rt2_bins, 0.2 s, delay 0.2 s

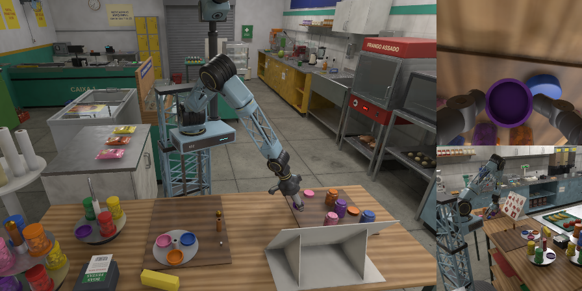R 661 293 74, 15 41 -90, -94 33 0, 49, tips 0 -37 176, 30 97 175, 0 35 178, -30 96 175. Base. Camera 1375 -521 899, -79 42 -45, 47 88 0

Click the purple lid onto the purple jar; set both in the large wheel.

0 127 109 126 150 119 112 199 128 128 128 128 128 128 128 128 128 128 128 128 128 128 128
